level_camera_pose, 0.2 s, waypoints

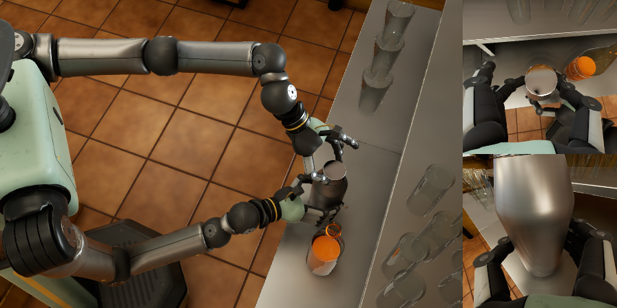R 202 1142 531, 90 25 37, 38 0 -93, 75, tips 0 -48 145, 23 44 147, 0 44 147, -23 45 147. L 200 1018 540, 55 76 -35, -54 1 -84, 46, tips 0 34 144, 23 -78 145, 0 -30 146, -23 -78 145. Camera 2117, -3 87 50, 100 3 0
R551786383590525537538500407075t500500500i500500500m500500500r500500500 L550755385555576465446501416046t500500500i500500500m500500500r500500500

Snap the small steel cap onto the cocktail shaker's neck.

R551786383590525536538500407060t500524497i500485499m500486499r500487499 L550755385555576465446501416031t500477494m500535487
